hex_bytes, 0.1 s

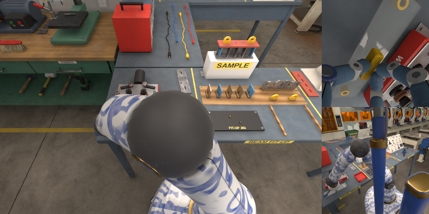R -157 603 379, 0 81 58, -1 -58 81, 7, tips 0 -17 146, 7 6 144, -7 6 145. Base. Camera 1521, 0 81 59, 100 0 0

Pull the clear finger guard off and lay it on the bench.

8017F083C880801800FFF800800800800800800800800800800800800
